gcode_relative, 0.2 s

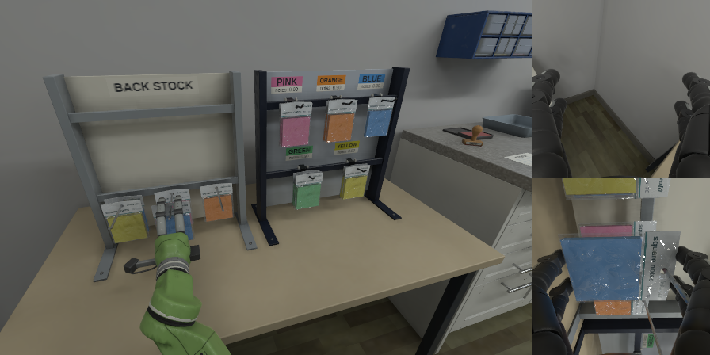R 649 174 122, 98 21 -1, 1 0 100, 112, tips 18 -64 148, 18 64 147, -18 64 147, -18 -64 147. L 324 587 371, 52 83 -20, 85 -48 21, 126, tips 18 74 147, 18 -74 147, -18 -74 147, -18 74 147. Base. Head -5 27. Camera 123 -6 509, 89 -8 -46, -9 -100 0

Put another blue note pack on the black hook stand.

T1 G91 G1 X-31.7 Y-5.9 Z2.9 A0.0 B0.0 C0.0 S97.4
